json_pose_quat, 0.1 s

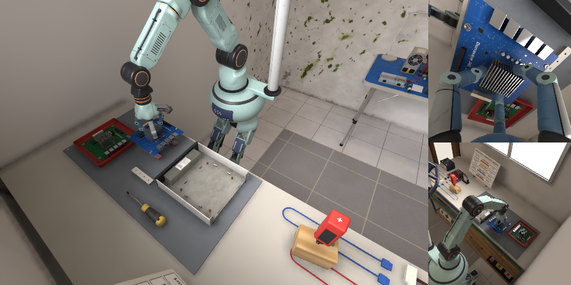R 478 -40 109, 0 0 -100, 100 0 0, 50, tips 0 -33 146, 30 17 146, -28 15 146. Base. Camera 823 570 703, -54 -44 -72, -61 79 -3
{"arm": {"position": [0.478, -0.040, 0.109], "rotation": [0.000, -0.708, -0.706, -0.002], "gripper": 0.050, "thumb": [0.000, -0.033, 0.146], "index": [0.030, 0.017, 0.146], "middle": [-0.028, 0.015, 0.146]}, "base": [0.000, 0.000, 0.000]}

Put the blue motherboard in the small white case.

{"arm": {"position": [0.479, -0.028, 0.110], "gripper": 0.035, "thumb": [0.000, -0.008, 0.135], "index": [-0.004, 0.000, 0.128], "middle": [0.004, -0.002, 0.128]}}
